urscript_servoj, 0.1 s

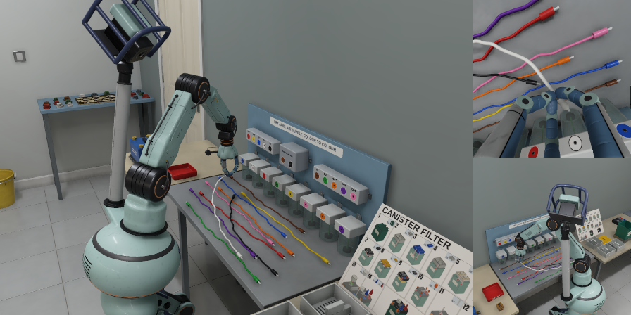R joints -32 27 97 -9 45 2, 425 276 100, 4 1 -100, 81 59 4, 0, tips 0 -1 146, 11 8 146, -8 4 142. Torso joints 215. Base. Camera -397 -1257 871, 46 81 -37, 87 -49 0
servoj([-0.5664, 0.4741, 1.7002, -0.1545, 0.7849, 0.0397])
rq_move(255)
set_thumb([0.000, -0.001, 0.146])
set_index([0.011, 0.008, 0.146])
set_middle([-0.008, 0.004, 0.142])
set_torso([0.215])
set_base([0.000, 0.000, 0.0000])

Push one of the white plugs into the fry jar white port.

servoj([-0.5399, 0.5069, 1.6335, -0.1504, 0.8183, 0.1555])
rq_move(230)
set_thumb([0.000, 0.018, 0.133])
set_index([-0.014, -0.008, 0.128])
set_middle([0.009, -0.006, 0.131])
